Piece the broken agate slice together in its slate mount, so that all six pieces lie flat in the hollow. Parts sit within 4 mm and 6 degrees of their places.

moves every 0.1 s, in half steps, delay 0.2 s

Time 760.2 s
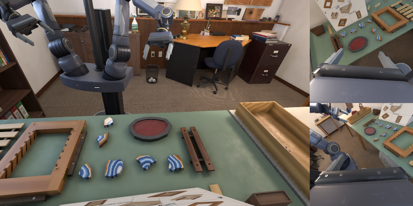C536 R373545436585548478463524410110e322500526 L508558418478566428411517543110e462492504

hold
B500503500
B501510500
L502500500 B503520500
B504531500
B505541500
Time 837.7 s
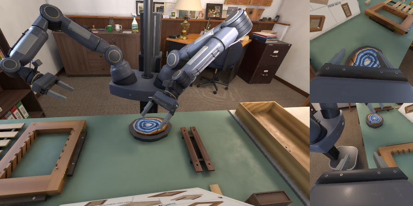C536 R406598396583555502503499400072e377525459 L505604364443558442429500570097e590516423

L528442542
L526456542
L526470540
L524482538
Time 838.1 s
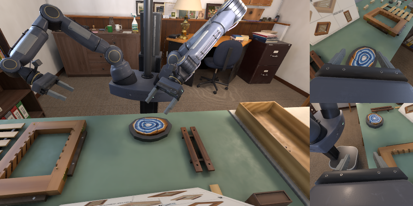C536 R406598396583555502503499400072e377525459 L510592372443558442429500570097e591507443

L518492526
L510498514
hold
hold
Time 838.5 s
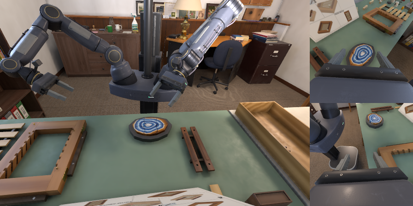C536 R406598396583555502503499400072e377525459 L514590377443558442429500570097e593507452

hold
hold
hold
hold
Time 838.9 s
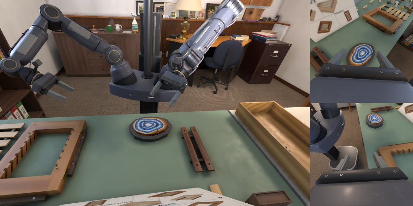C536 R406598396583555502503499400072e377525459 L514590378443558442429500570097e594507452

hold
hold
hold
hold
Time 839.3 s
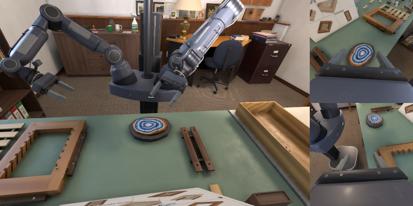C536 R406598396583555502503499400072e377525459 L514590377443558442429500570097e594507452

done
